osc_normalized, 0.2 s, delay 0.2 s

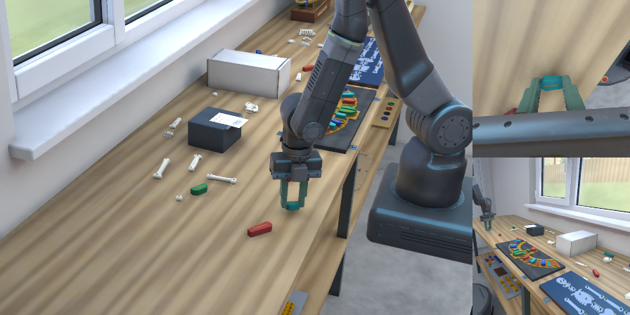R 349 105 29, 0 0 -100, -88 -48 0, 31. Base. Camera 35 1392 833, 30 -83 -47, -94 -35 3

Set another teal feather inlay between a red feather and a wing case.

[0.002, -0.262, 0.126, 0.004, -0.003, 0.152, 0.59, 0.000, 0.000, 0.000]
